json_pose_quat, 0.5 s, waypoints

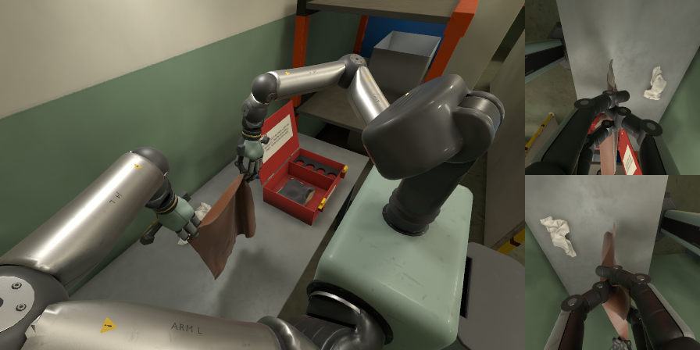R 505 -135 435, 0 25 -97, -100 -1 0, 0, tips 0 -3 143, 23 -13 140, 0 10 150, -23 -11 142. L 501 129 434, 0 -21 -98, 100 -1 0, 0, tips 0 -2 140, 23 13 139, 0 -14 149, -23 13 140. Base. Camera 102 329 1016, 43 -59 -69, -82 -58 -1
{"right": {"position": [0.505, -0.135, 0.435], "rotation": [0.089, -0.705, 0.698, 0.088], "gripper": 0.000, "thumb": [0.000, -0.003, 0.143], "index": [0.023, -0.013, 0.140], "middle": [0.000, 0.010, 0.150], "ring": [-0.023, -0.011, 0.142]}, "left": {"position": [0.501, 0.129, 0.434], "rotation": [0.074, 0.707, 0.699, -0.075], "gripper": 0.000, "thumb": [0.000, -0.002, 0.140], "index": [0.023, 0.013, 0.139], "middle": [0.000, -0.014, 0.149], "ring": [-0.023, 0.013, 0.140]}, "base": [0.000, 0.000, 0.000]}

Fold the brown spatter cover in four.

{"right": {"position": [0.517, -0.136, 0.434], "rotation": [0.053, -0.705, 0.705, 0.055], "gripper": 0.001, "thumb": [0.000, 0.017, 0.130], "middle": [0.000, -0.015, 0.138], "ring": [-0.023, -0.014, 0.140]}, "left": {"position": [0.513, 0.130, 0.435], "rotation": [0.081, 0.710, 0.695, -0.080], "thumb": [0.000, -0.016, 0.130], "index": [0.023, 0.013, 0.140], "middle": [0.000, 0.010, 0.139]}}
